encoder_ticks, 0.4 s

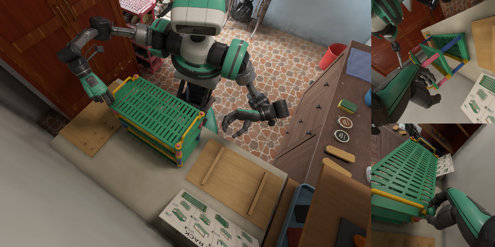R joints 126 64 -96 91 126 -79 -35, 495 -249 1152, -1 1 -100, 42 91 1, 17, tips 15 29 124, 24 61 125, 6 62 125, -10 43 56, -22 42 51. L joints 11 38 40 126 106 -92 -125, 418 299 1114, 91 -35 -22, 40 88 27, 34, tips 15 -22 124, 21 -71 125, 4 -71 125, -13 -72 121, -27 -74 109. Torso joints 240. Base. Camera 793 245 1820, -43 -17 -89, -39 92 1
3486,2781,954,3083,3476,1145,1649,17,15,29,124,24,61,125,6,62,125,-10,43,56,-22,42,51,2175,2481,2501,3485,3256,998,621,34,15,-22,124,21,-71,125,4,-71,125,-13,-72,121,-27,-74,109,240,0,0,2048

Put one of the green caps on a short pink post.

3484,2783,954,3085,3475,1146,1648,16,16,29,124,24,61,125,6,62,125,-10,43,56,-21,41,51,2175,2481,2501,3485,3256,998,621,34,16,-22,124,21,-72,125,4,-71,125,-13,-72,121,-27,-73,109,240,0,0,2048
